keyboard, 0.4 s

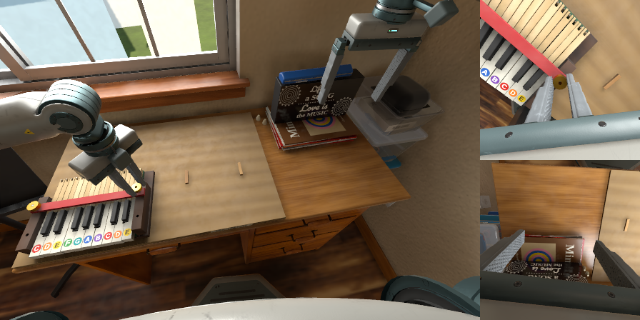R 269 294 421, 0 100 0, -100 0 -8, 128. L -280 470 270, -1 100 0, 47 1 88, 25. Base. Camera 575, 0 79 61, 100 0 0

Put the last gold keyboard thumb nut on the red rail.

L> f6 x10
